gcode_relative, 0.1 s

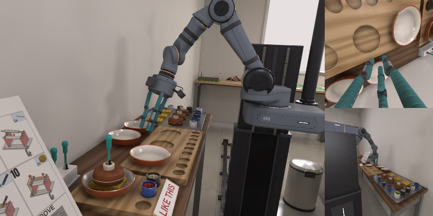R 304 -466 80, 34 -22 -92, 86 47 20, 30. Base. Camera 1154 -192 359, -94 -24 -22, -26 96 5

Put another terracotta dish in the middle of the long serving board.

G91 G1 X-15.3 Y-15.1 Z0.6 A0.2 B0.0 C0.1 S29.7
